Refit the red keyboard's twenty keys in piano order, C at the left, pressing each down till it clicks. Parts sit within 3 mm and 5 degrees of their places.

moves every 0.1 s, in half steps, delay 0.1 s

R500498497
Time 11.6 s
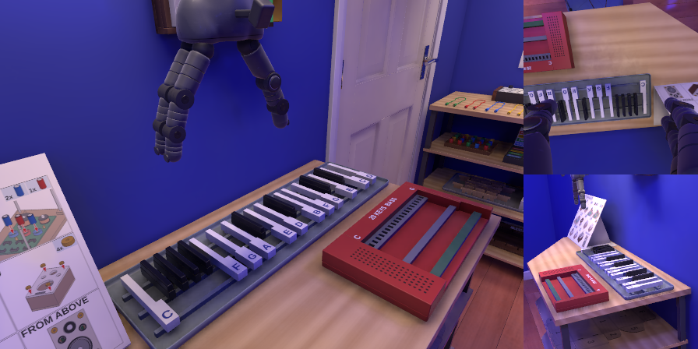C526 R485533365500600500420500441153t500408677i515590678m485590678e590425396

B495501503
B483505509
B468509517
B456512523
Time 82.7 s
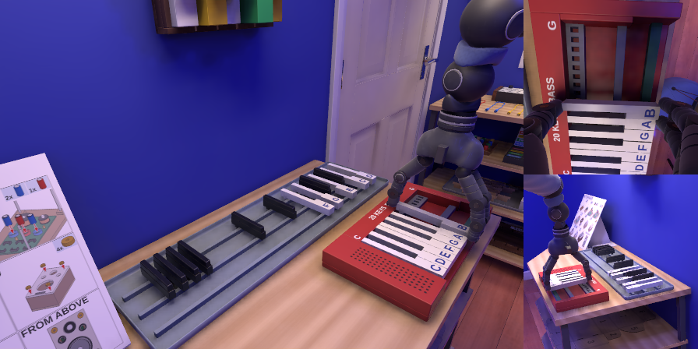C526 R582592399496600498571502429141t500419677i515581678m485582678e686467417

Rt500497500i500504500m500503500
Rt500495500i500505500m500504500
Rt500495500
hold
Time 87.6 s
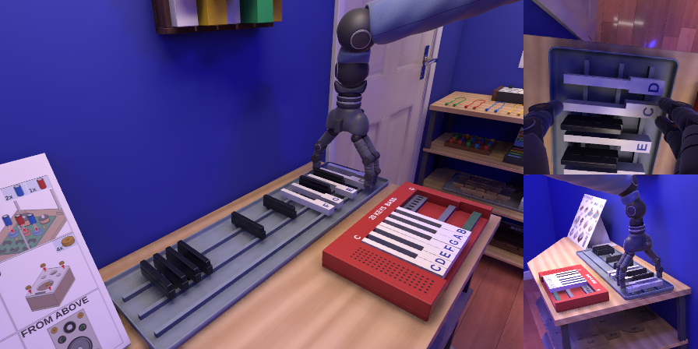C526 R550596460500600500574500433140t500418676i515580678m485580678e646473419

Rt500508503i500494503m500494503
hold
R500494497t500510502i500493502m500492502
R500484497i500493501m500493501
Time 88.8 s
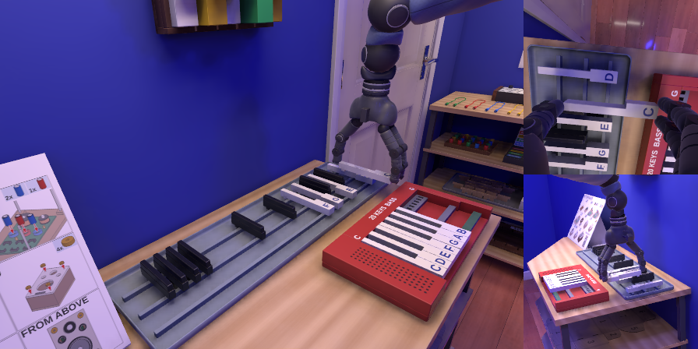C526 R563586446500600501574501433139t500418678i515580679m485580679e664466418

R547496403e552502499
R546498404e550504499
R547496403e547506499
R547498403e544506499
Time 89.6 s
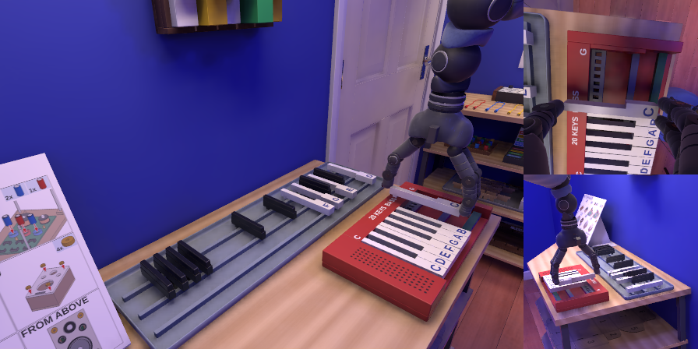C526 R583585408500600501574501433139t500418678i515580679m485580679e685465417

R509508478
R504504490
hold
hold
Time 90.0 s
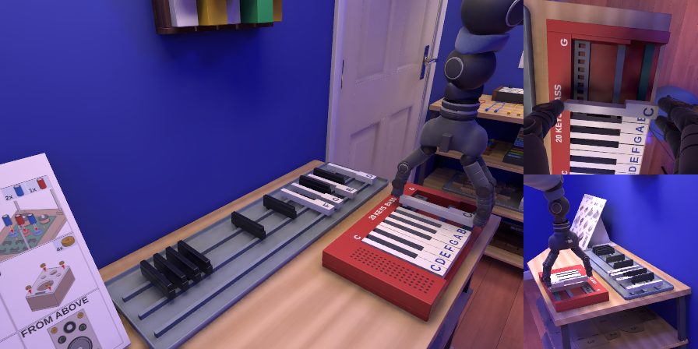C526 R585587402500600500574500433139t500418678i515580679m485580679e686466417

hold
R501500499499500501500
R503506500497500503500
R504512498497500503500
R501514499
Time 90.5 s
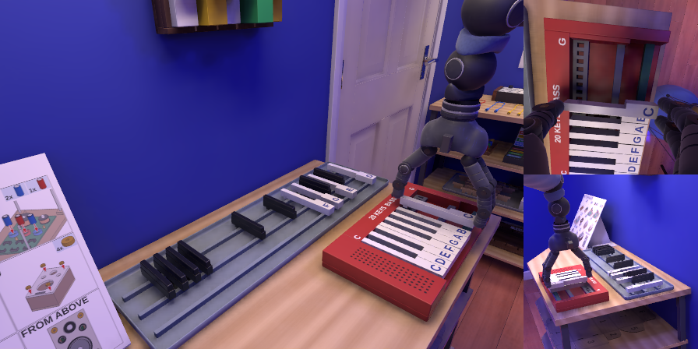C526 R586588402499600499574500433139t500418678i515580679m485580679e688467417

R498512496
R496510496
R498508496
R500506497
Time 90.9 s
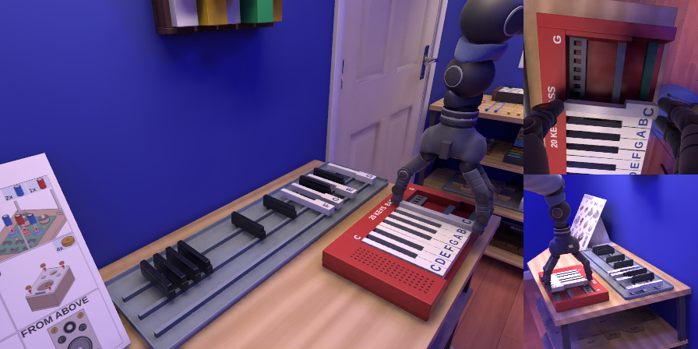C526 R585591402499600498574500433139t500418678i515580679m485580679e688469418

R500502497
Rt500511502i500492502m500491502
hold
hold
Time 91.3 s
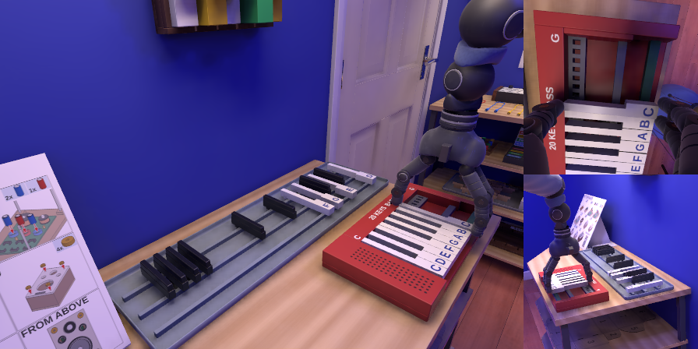C526 R585592402498600499574500433139t500419677i515580679m485580679e688469418

Rt500505501i500496501m500496501
Rt500499500i500499500m500499500
Rt500498500i500502500m500502500
Rt500498500i500503500m500503500
Rt500497500i500504500m500504500
Rt500495500i500504500m500505500
Rt500494500i500504500
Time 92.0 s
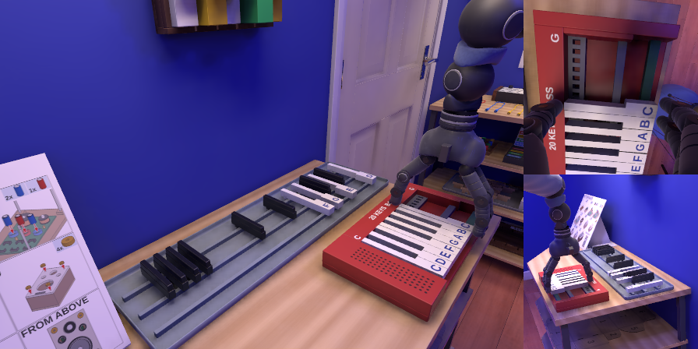C526 R585592402498600499574500433145t500416677i515583678m485583678e688469418

Rt500495499
hold
hold
R500488497
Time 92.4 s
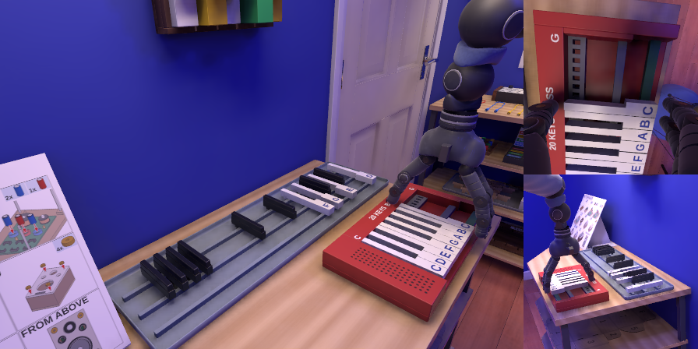C526 R585592402498600498574500433153t500410677i515587678m485587678e688469418

R500472497t500501500
R488466513501502499500e496484496
R467478540503506497500e466484499
R447492562503506497500t500501500e444490503
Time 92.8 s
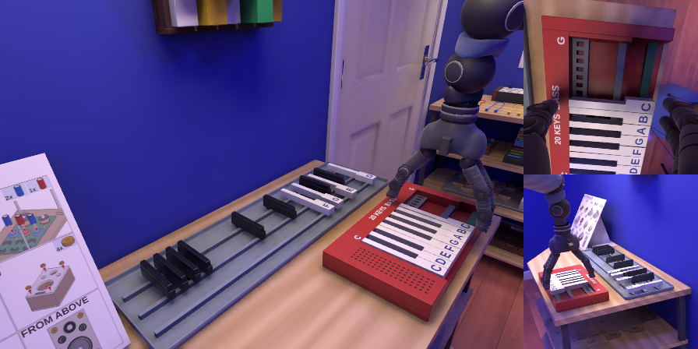C526 R585588403498600499574500433153t500410676i515587678m485587678e688467417

R440502570e441500506
R452508556
R473516533
R489516512
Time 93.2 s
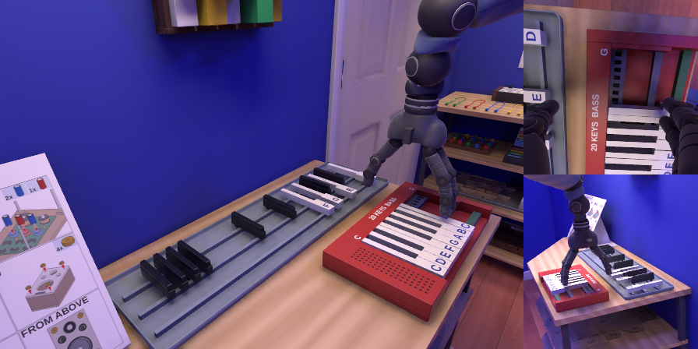C526 R573588417500600499572499431153t500411676i515587678m485587678e676466418

R496514502504500504500
R499510499
R499510499504500504500m500499500
hold
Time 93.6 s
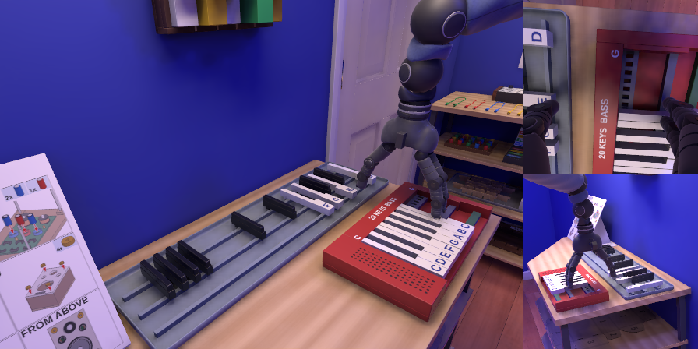C526 R572591419499600500572501431153t500411676i515587678m485588678e675468419

hold
Rm500496502
hold
R503506494m500495503
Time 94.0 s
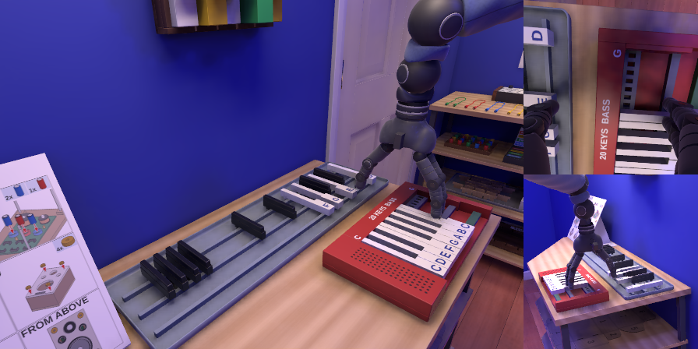C526 R571592420499600500573500431153t500411676i515587678m485591677e674468419

R503496494506502503500t500497500i500503500m500498503
R501478496503502500500
R499468510500502500500
R496474537m500501500
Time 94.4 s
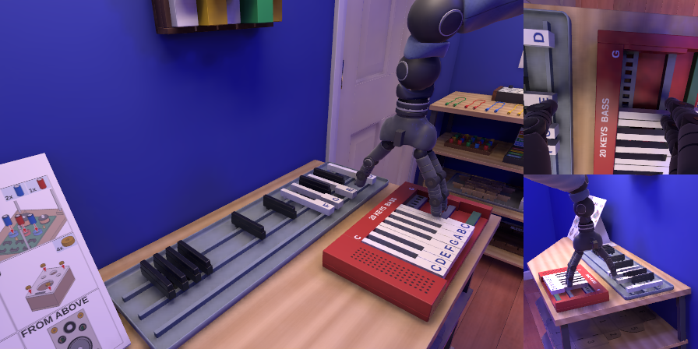C526 R571589420500600499572499431153t500408676i515590678m485589679e674467419

R495486565501500501500m500501499e493498499
R492494590e483502501
R490496604m500501499e476506503
R490498607e470508503
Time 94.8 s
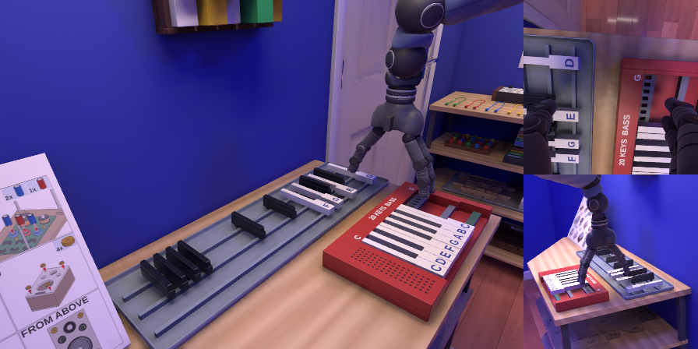C526 R570587435500600499572499431153t500408676i515590678m485590679e673466418

R481500607503498500500
R470508599
R459516584
R454522563
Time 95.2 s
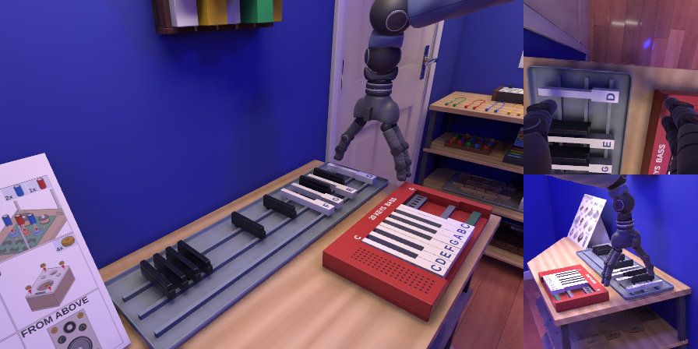C526 R565589458500600499573499431153t500408676i515590678m485590678e664468419

R458518543
R469514526
R482506514
hold
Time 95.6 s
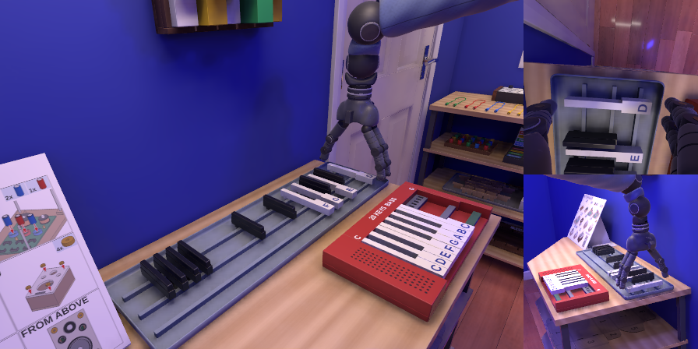C526 R558593467500600499573499431153t500408676i515590678m485590678e652472419

hold
hold
R500510497t500509500i500492500m500492500
R500520497t500513500i500488500m500488500e489514503
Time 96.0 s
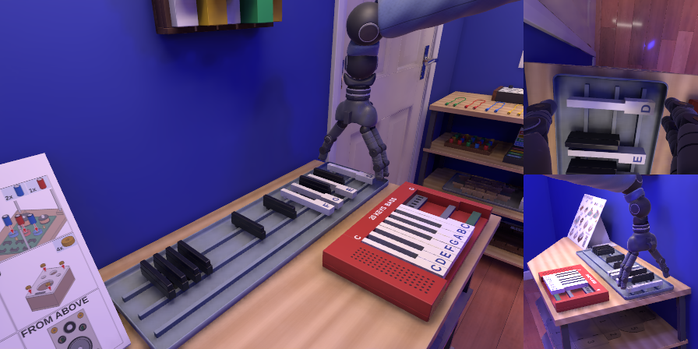C526 R557593467500600500573500431153t500408676i515590678m485590678e651472419

R500516497m500489500
Rt500500501i500501500m500501500
Rt500503502i500499501m500499501
Rt500508503i500496502m500495502
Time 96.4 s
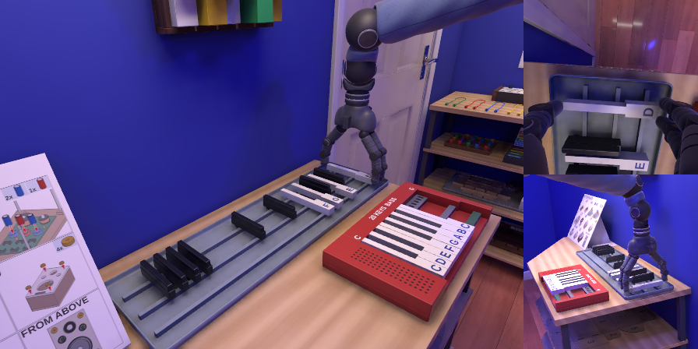C526 R557596467500600500573500431143t500417677i515582678m485582678e650473419

Rt500511502i500492502m500492502
R500494497m500492502
R500484497i500492502
R503474494m500492502
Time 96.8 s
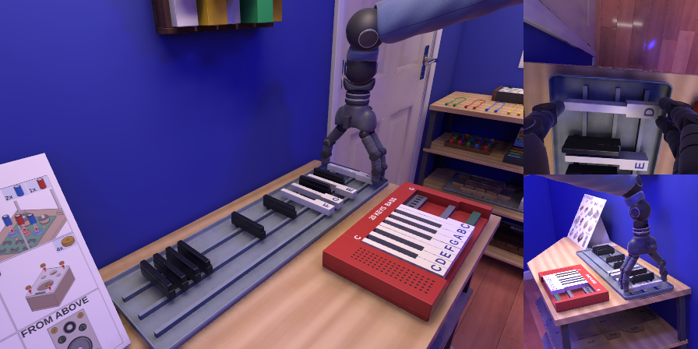C526 R557596467500600500573500431140t500419678i515581679m485581679e650473420

R516466482
R534464466
R550462445
R557462428e573478496
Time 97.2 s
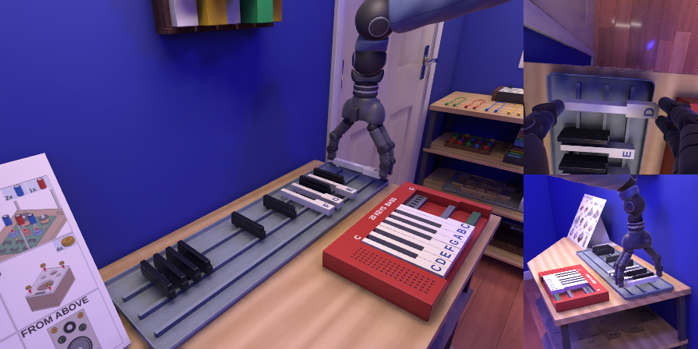C526 R562590463500600500573500431139t500419678i515581679m485581679e656470419

R554470417
R548482406
R543492402
R542496400e554502497
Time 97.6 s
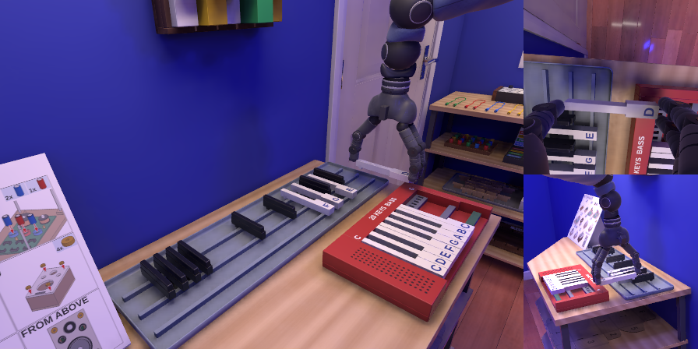C526 R573585445499600501573501431139t500419678i515581679m485581679e673466418

R542498400e549500496
R543498399e547502496
R542498400e544504496
R540496402e541506497
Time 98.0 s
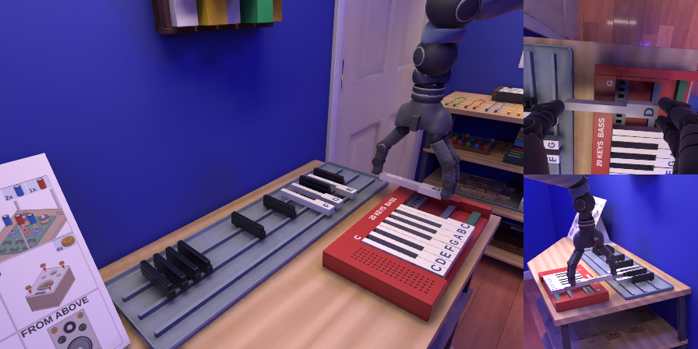C526 R582585424500600501573501431139t500419678i515581679m485581679e685465417

R533500416e531508498
R525504434e521508500
R515506460e510508501
R507506477
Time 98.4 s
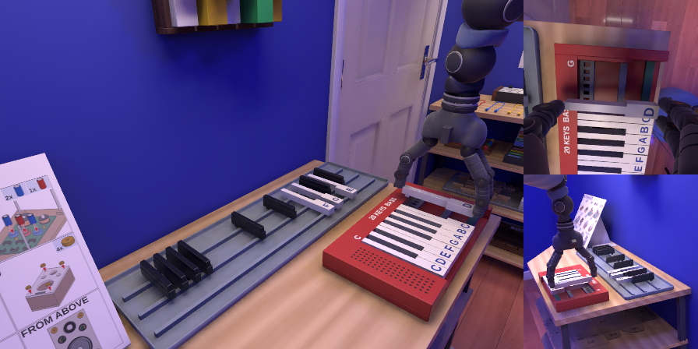C526 R589585408500600501573501431139t500419678i515581679m485581679e691466416

R504504490
R501500496
hold
hold
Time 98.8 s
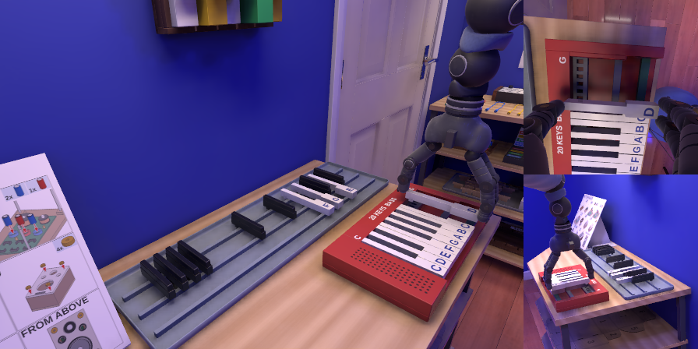C526 R590587407500600500573500431139t500419678i515581679m485581679e692467416

R500502497
R500506497499500501500
R501512499
R501514499
R500512497
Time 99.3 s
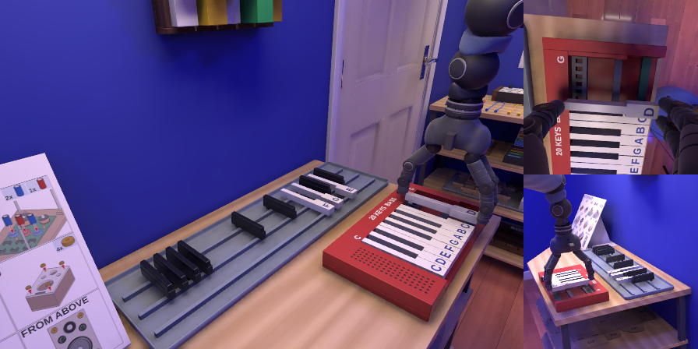C526 R590588407499600499573500431139t500419678i515581679m485581679e692468416

R497508497
R497508497
R498506496
R500502497
